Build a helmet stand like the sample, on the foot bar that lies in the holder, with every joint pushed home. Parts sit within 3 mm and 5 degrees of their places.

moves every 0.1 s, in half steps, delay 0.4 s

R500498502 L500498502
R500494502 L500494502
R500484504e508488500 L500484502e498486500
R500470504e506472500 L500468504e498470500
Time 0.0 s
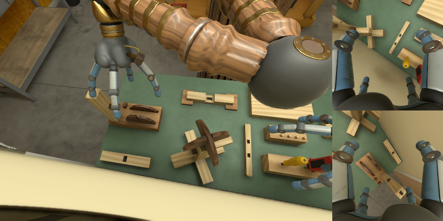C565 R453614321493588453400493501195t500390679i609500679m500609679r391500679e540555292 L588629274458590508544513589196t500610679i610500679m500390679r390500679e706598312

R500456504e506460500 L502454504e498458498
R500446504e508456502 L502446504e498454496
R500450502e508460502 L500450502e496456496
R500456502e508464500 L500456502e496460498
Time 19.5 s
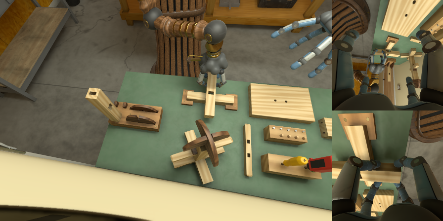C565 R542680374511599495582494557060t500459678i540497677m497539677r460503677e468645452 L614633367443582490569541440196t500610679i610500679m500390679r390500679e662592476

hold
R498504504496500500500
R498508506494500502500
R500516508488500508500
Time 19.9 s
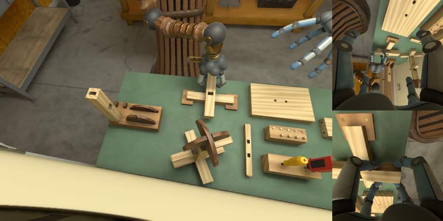C565 R542681374511599496582493557060t500459678i540497677m497539677r460503677e468644452 L614633367443582490569541440196t500610679i610500679m500390679r390500679e662592476

R504524508484500516500t499511495i489512496
R504524506490500518500
R502518504496500514500
R500510504498500508500t499510496m512490496
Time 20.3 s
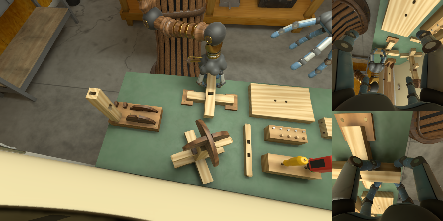C565 R542683375510599493582496557060t500459678i540497677m497539677r460503677e467645453 L614633366443582490569541440196t500610679i610500679m500390679r390500679e662592476

R500504504
R500500504
R502498502
R504498502
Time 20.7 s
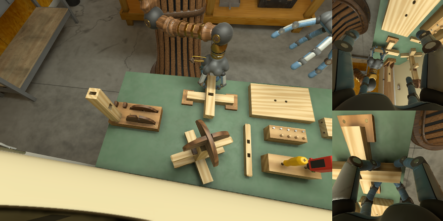C565 R542688375498599487582509557060t500459677i540498677m497539677r460503677e469645454 L614633366443582490569541440196t500610679i610500679m500390679r390500679e662591476

R504500502
R502500502500500494500
R498502502500500488500
R494502502500500484500
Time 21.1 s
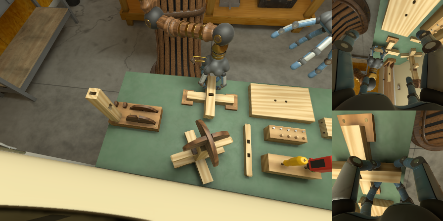C565 R543689375498599486582510557060t500459677i540498677m497539677r460503677e470644453 L614633367443582490569541440196t500610679i610500679m500390679r390500679e662591476

R492502502500500482500
hold
hold
R498498500
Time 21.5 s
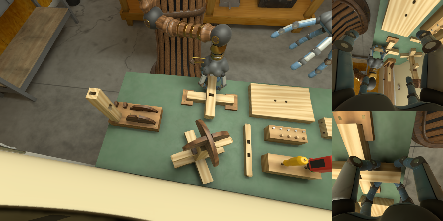C565 R543689375503599487582505557060t500459677i540498677m497539677r460503677e468645454 L614633366443582490569541440196t500610679i610500679m500390679r390500679e662592476

hold
R498496502498500498500
hold
R496502502
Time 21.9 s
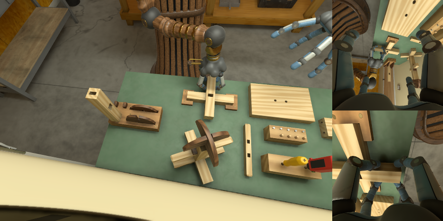C565 R543690375509599487582500557060t500459677i540498677m497539677r460503677e465646456 L614633367443582490569541440196t500610679i610500679m500390679r390500679e662592476

R498514502
R498520502
R498516502
R498508502
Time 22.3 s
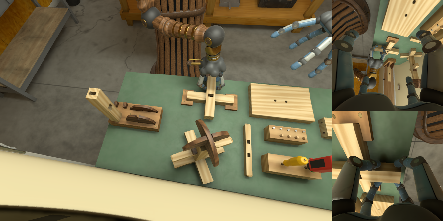C565 R543690375510599487582499557060t500459677i540498677m497539677r460503677e465646457 L614633367443582490569541440196t500610679i610500679m500390679r390500679e662592476

hold
hold
R498504502500500500500t499505498i494504498m504495498r506496498
Rt500501500i499500500m500499500r501500500
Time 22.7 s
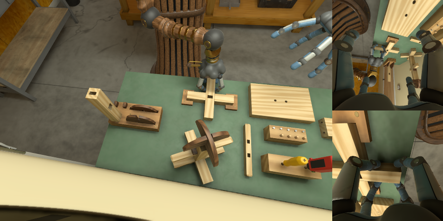C565 R543693375510599487582499557060t500459677i540498677m497539677r460503677e464646457 L614633367443582490569541440196t500610679i610500679m500390679r390500679e662591476

Rt500499500i501500500m500501500r499500500
Rt500498500i502501500m501502500r498499500
Rt500497500i503501500m501502500r498499500
Rt500497500i503501500m501503500r497499500
R498498502t500493501i507502501m502508501r493498501
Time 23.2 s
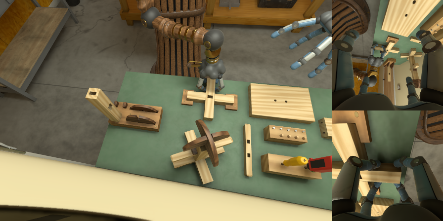C565 R543694375510599487582499557061t500459678i540497677m496539677r459504677e464646457 L614633367443582490569541440196t500610679i610500679m500390679r390500679e662592476

Rt500493501i508503501m503508501r493497501
Rt500496501i506502501
Ri504501501m502504501
Ri503501502
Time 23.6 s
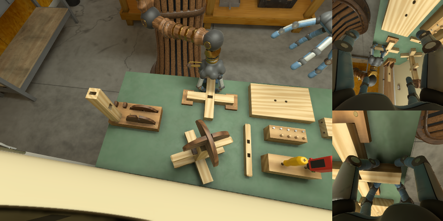C565 R543694375510599487582499557068t500455678i543497677m497542677r456503677e464646457 L614633366443582490569541440196t500610679i610500679m500390679r390500679e662592476

Ri504501502
Rt500499500
hold
R498488502i505501501
R498464502
R494438498500500498500i501500500
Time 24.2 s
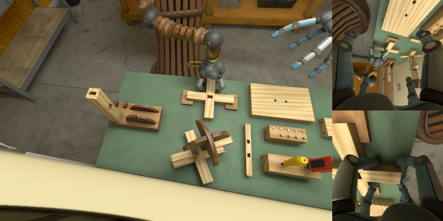C565 R543694375510599487582499557081t500450679i549499678m500550679r450501678e464646457 L614633367443582490569541440196t500610679i610500679m500390679r390500679e662591476

R486416492500502496500i499500500
R470410480502506492500
R449418463502510484500
R437426451502514480500
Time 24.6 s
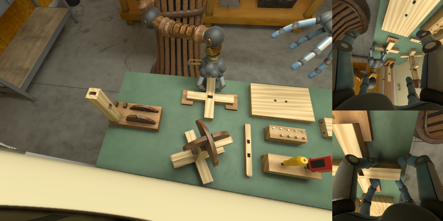C565 R543689375510599487582499557082t500449679i553500679m500550679r450501678e465646457 L614633366443582490569541440196t500610679i610500679m500390679r390500679e662592476

R431430449504514478500
R433428449504514478500
R433430449504514478500e502492472
R433430449502514478500e504492470
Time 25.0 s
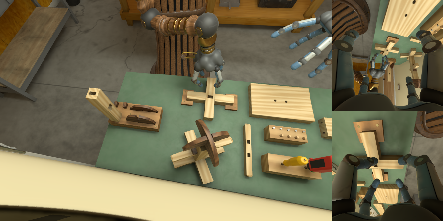C565 R535671369518597486585491552082t500449679i552500679m500550679r450501678e464646454 L614633367443582490569541440196t500610679i610500679m500390679r390500679e662592476

R433430451502514480500
R441442459502512484500
R460460475502508490500
R472474484500506494500
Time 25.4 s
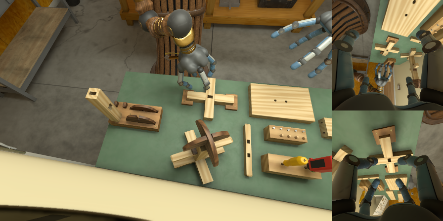C565 R521655357533593486587475542082t500449679i552500679m500550679r450501678e462645449 L614633366443582490569541440196t500610679i610500679m500390679r390500679e662592476

R474478488500506496500e480494478
R474476488502504496500e464494473
R472476488502506496500e462494471
R474478488500506496500e462496473
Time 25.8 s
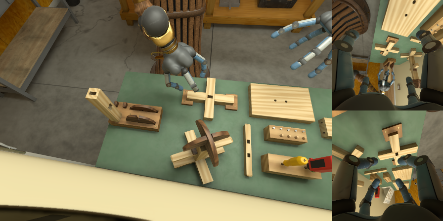C565 R511644349542589484587466535082t500449679i552500679m500550679r450501678e462643443 L614633366443582490569541440196t500610679i610500679m500390679r390500679e662592476

R474478490500504498500e458494473
R474480492502504498500e456492473
R474482494502504498500e458492475
R474480494502504498500e460492477
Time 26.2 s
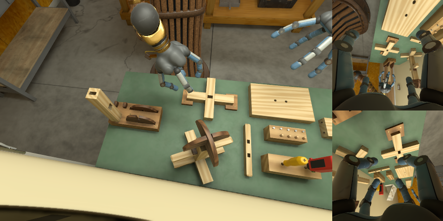C565 R506639346543589483588463531082t500449679i552500679m500550679r450501678e456642438 L614633367443582490569541440196t500610679i610500679m500390679r390500679e662591476

R474478494500506500500e460488477
R472480492502506500500e460488477
R470480494502506500500e452486473
R466476494502506502500e442482469
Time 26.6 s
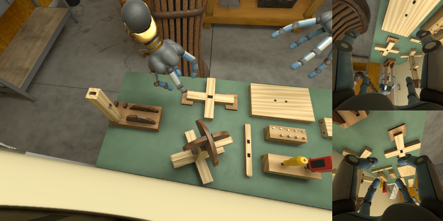C565 R500635344543588482588462528082t500449679i552500679m500550679r450501678e446641433 L614633367443582490569541440196t500610679i610500679m500390679r390500679e662592476

R460476497502506504500e436476467
R460476497502506504500e436472467
R460476497504508504500e438470467
R452472497504510508500e421458461
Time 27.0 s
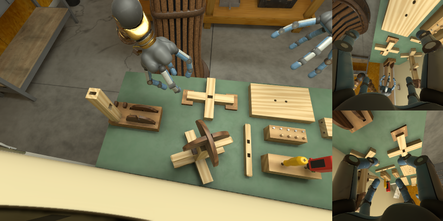C565 R495631343542589480590463523082t500449679i552500679m500550679r450501678e437639428 L614633367443582490569541440196t500610679i610500679m500390679r390500679e662592476

R442468499504510514500e401444455
R436468501506512516500e395432454
R432466505506512518500e391418454
R426464507508514520500e389402454
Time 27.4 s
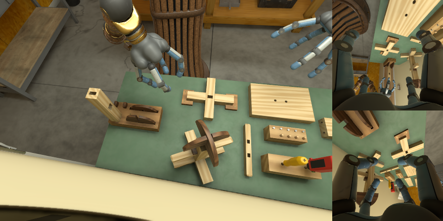C565 R486626341537591480593466516082t500449679i552500679m500550679r450501678e423634422 L614633367443582490569541440196t500610679i610500679m500390679r390500679e662592476

R418464505508516522500e391392458
R408464501508516524500e398386467
R402466495508514522500e404384479
R398472485506514518500e406384493
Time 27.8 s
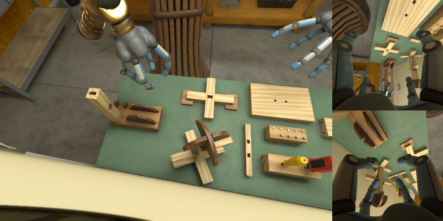C565 R472619342522595480597479506082t500449679i552500679m500550679r450501678e401620414 L614633366443582490569541440196t500610679i610500679m500390679r390500679e662592477

R398482477502512512500e410386507
R398490469500510506500e412388523
R399496463500508502500e420392531
R403500461498506500500e434400533
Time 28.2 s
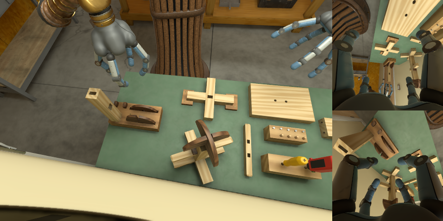C565 R451613341504599483600495493082t500449679i552500679m500550679r450501678e378596408 L614633367443582490569541440196t500610679i610500679m500390679r390500679e662591477

R415504465496506498500e454432531
R440510477
R468512488
R488506496
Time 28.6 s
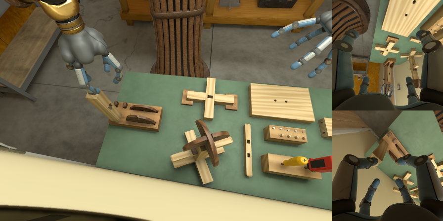C565 R429612334497599484599501486082t500449679i552500679m500550679r450501678e358572412 L613633367443582490569541440196t500610679i610500679m500390679r390500679e662592477

hold
hold
R500498502
hold
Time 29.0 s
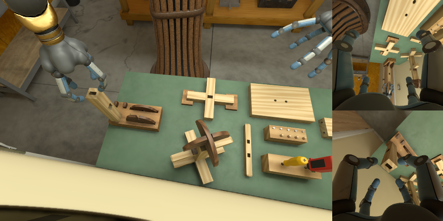C565 R418614329498599483599499484082t500449679i552500679m500550679r450501678e351564418 L613633367443582490569541440196t500610679i610500679m500390679r390500679e662592477

hold
R500500502
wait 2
R500516502t500501500i498500499m500499500r501499500
R502536502t500505500i494500499m500496500r504499500
R502552502500502500500i494500500
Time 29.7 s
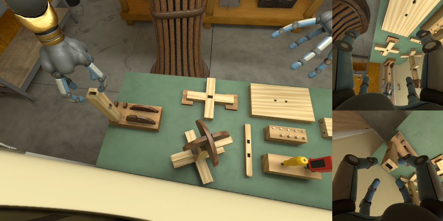C565 R418614329498598482599499484082t500449679i552500679m500550679r450501678e351564418 L613633367443582490569541440196t500610679i610500679m500390679r390500679e662592477

R500558502t500505500m500496500r504500500
R500556502t500501500i500499500m500499500r500500501
R500550502t500504499i495500499m500495499r505500499e506522504
R500540504t500502500i498500500m500499500r501500500
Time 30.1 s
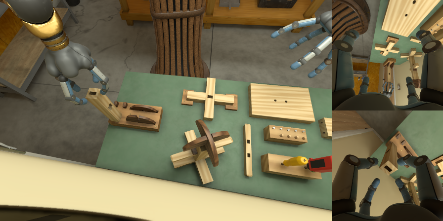C565 R418620329498598483599499484077t500452679i549500678m500549679r452500678e352567418 L614633367443582490569541440196t500610679i610500679m500390679r390500679e662592477

R498532504t500503499i495500499m500496499r504500499
R498518502t500507498i490500497m500490497r510500497
R498506502t500501500i498500500m500499500r501500500
Rt500498501i503500501m500502501r498500501
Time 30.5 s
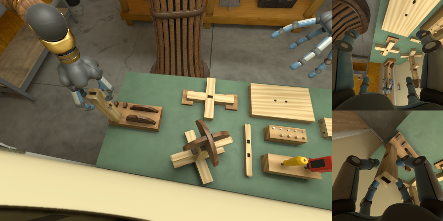C565 R419632328497598483599500483069t500456678i545500678m500545678r455500678e353573420 L613633366443582490569541440196t500610679i610500679m500390679r390500679e662592477

hold
Rt500501501i499500501m500500501r500500501
Rt500504501m500497501r504500501
Ri496500500
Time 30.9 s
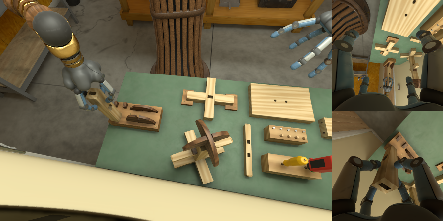C565 R419635329497598483599500483060t500460677i539500677m500540677r461500677e354575421 L613633367443582490569541440196t500610679i610500679m500390679r390500679e662592477

Rt500505500i495500500m500496500r505500500
Rt500506500i495500500m500495500r506500500
Rt500506500i495500500m500495500r506500500
Rt500506500i495500500m500495500r505500500
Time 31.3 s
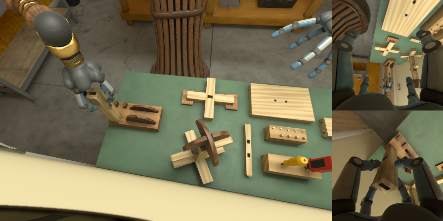C565 R419635329497598483599500483062t500460679i540500679m500541679r459500679e354575421 L613633367443582490569541440196t500610679i610500679m500390679r390500679e662592477

Rt500506500i495500500m500495500r506500500
Rt500506500i495500500m500495500r506500500
Rt500506500i495500500m500495500r506500500
Rt500502499i499500499m500499499r502500499
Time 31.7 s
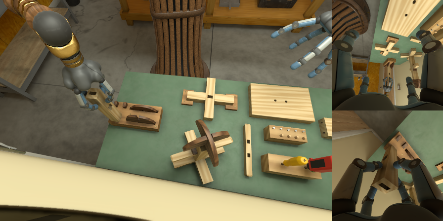C565 R419635329497598483599500483050t500467679i535500679m500536679r465500679e354575421 L613633367443582490569541440196t500610679i610500679m500390679r390500679e662592477

Rt500512494i483500492m500483492r518500491
Rt500523486i468500481m500467481r534500480
Rt500531481i458500472m500457472r543500471
R498494502
R498480502t500524486i466499479m500465479r535500478
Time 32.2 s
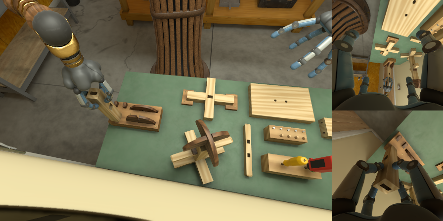C565 R419635329497598483599500483042t500471680i531500680m500533680r469500680e354575421 L613633367443582490569541440196t500610679i610500679m500390679r390500679e662592477

R500464502t500520488i471499483m500470483r530499482
R500452502
R500446502t500523487i467500480m499466480r534499479
R498452504t500526484i463500476m499462476r538500475
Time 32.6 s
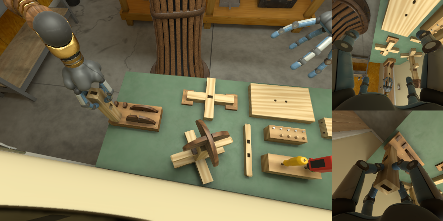C565 R419635329497598483599500483038t500473678i529500678m500531678r471500679e354575421 L613633366443582490569541440196t500610679i610500679m500390679r390500679e662592477

R500462502t500529482i459500473m500459473r541500472e498476490
R498478502
hold
Rm499459473
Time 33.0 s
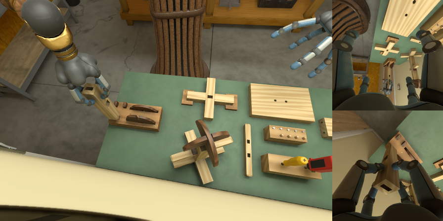C565 R419626329497598483599500483038t500473678i530500678m500531678r471500679e353571419 L613633367443582490569541440196t500610679i610500679m500390679r390500679e662592477

hold
R502496504
R522488510
R544478517
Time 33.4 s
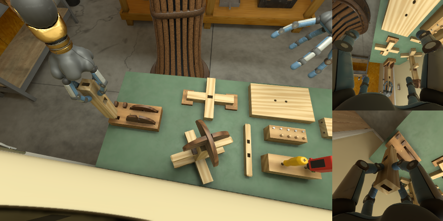C565 R419621329497598483599500483038t500473678i529500678m500531678r471500678e352568419 L613633367443582490569541440196t500610679i610500679m500390679r390500679e662592477

R568466527
R586458533
R597460535e535474445
R598466533e535444439
R600474531500498500500e543450437
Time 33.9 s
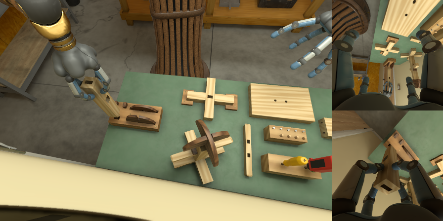C565 R423619330497598483599499483038t500473678i529500678m500531678r471500678e354568417 L613633367443582490569541440196t500610679i610500679m500390679r390500679e662592477

R602486529e555476437
R604500526e567496437
R604508524e571508441
R604514520e577512443
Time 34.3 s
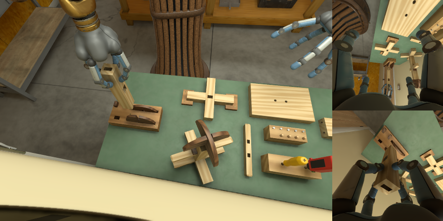C565 R444611337497598482599500483038t500473678i529500678m500531678r471500678e360561406 L614633367443582490569541440196t500610679i610500679m500390679r390500679e662592477

R604518520e579514447
R602520521e587512449
R602518521e589512453
R602516521e591510457
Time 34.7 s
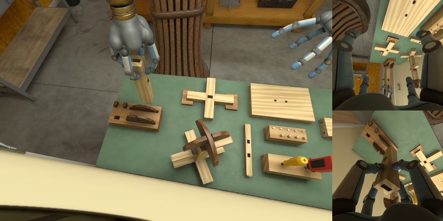C565 R467611342497598482599500484038t500473678i529500678m500531678r471500678e373559393 L614633366443582490569541440196t500610679i610500679m500390679r390500679e662592477

R604514522e593508461
R604512522e599506465
R604508522e598508471
R604506522e600504475
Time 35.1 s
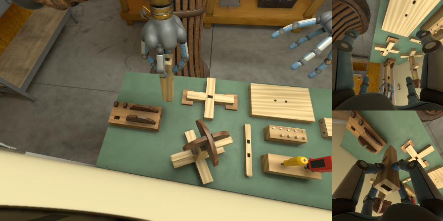C565 R490616346497598483599501483038t500473678i529500678m500531678r471500678e392561381 L614633366443582490569541440196t500610679i610500679m500390679r390500679e662592477

R604506524500498498500e602500479
R600506523
R592508521
R560520515
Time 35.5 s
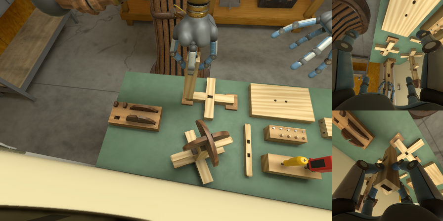C565 R514619350497598483599501484038t500473678i529500678m500531678r471500678e413562373 L614633366443582490569541440196t500610679i610500679m500390679r390500679e662591477

R524530510
R500522504
hold
R496498502
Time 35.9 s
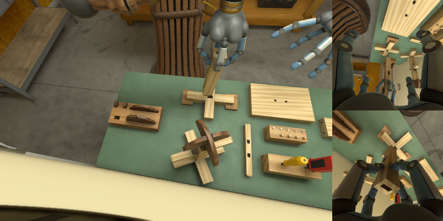C565 R537621354497599483599501484038t500473678i529500678m500531678r471500678e435563370 L614633366443582490569541440196t500610679i610500679m500390679r390500679e662592477

hold
hold
R494504502502502498500
R490510500502504494500
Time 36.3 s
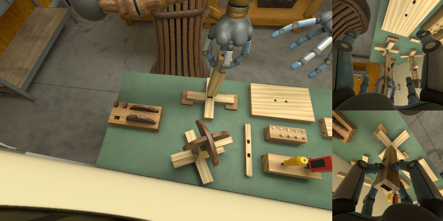C565 R540626355497598483599500484038t500473678i529500678m500531678r471500678e438566370 L613633366443582490569541440196t500610679i610500679m500390679r390500679e662592477

R490512500
R494510500
R498508502
R498506504t500528483m499458472r541499473e504498500
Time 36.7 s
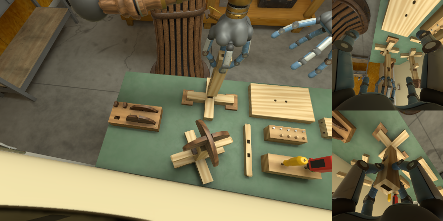C565 R540627355498599483599500484038t500473678i529500678m500531678r471500678e437566370 L614633367443582490569541440196t500610679i610500679m500390679r390500679e662592477

R498510504e502500500
R498514502502500500500e502508502
R496514502502500500500e504508502
hold
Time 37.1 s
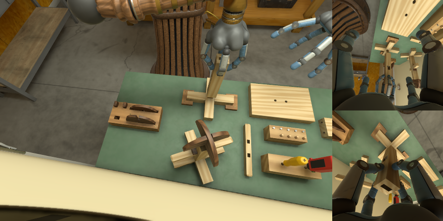C565 R539629354500599484598497483038t500474678i529500678m500531678r471500678e435569371 L613633366443582490569541440196t500610679i610500679m500390679r390500679e662592477

Rt500529482m500459473r541500472
hold
hold
R496506502
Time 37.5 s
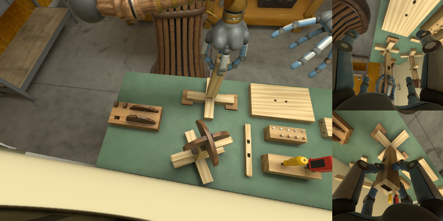C565 R539630355500599484598497483038t500474678i529500678m500531678r471500678e435568371 L614633367443582490569541440196t500610679i610500679m500390679r390500679e662591476

R496498502
R498494502
R498490502502498498500
hold
hold
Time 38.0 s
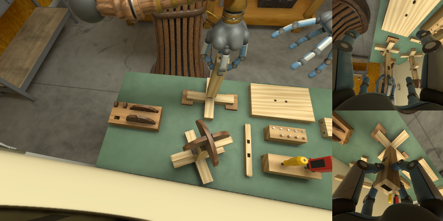C565 R539629355500599484598498483038t500474678i529501678m500531678r471500678e435568371 L614633367443582490569541440196t500610679i610500679m500390679r390500679e662592476

hold
hold
R496500502
R496502502500502500500
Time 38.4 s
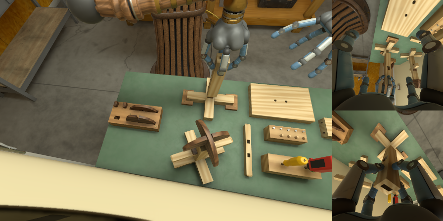C565 R539629355501599485599497484038t500474678i529500678m500531678r472501678e435568371 L614633366443582490569541440196t500610679i610500679m500390679r390500679e662592477

R496504502
R496504504
R498502504
hold
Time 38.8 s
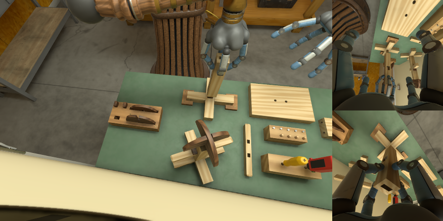C565 R539629355500599485599497483038t500474678i529500678m500531678r472501678e435568371 L614633366443582490569541440196t500610679i610500679m500390679r390500679e662591477

R498498504
R494498504
R494498502
R496500500
